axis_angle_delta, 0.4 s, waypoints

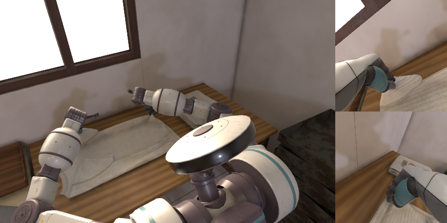R 946 -212 73, 24 0 -97, 16 -99 3, 0, tips 21 44 154, 31 61 154, 6 61 154. L 960 243 124, 21 2 -98, -97 -8 -21, 0, tips 23 -50 154, 30 -66 156, 8 -61 155. Base. Camera -186 318 962, 71 -40 -58, -52 -86 -3

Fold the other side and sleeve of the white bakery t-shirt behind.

right position: -2.0 0.1 0.8; rotation: -0.12 -0.93 0.34 4.0; thumb: 0.4 3.5 -1.5; index: -0.4 -2.2 -1.1; middle: 0.0 -0.9 -0.5
left position: -4.3 0.0 1.4; rotation: 0.06 -0.72 -0.69 3.1; gripper: 0.0; thumb: 0.3 -3.7 -1.7; index: -0.1 2.6 -1.2; middle: -0.1 1.1 -0.7
base: 0.0 0.0 0.0
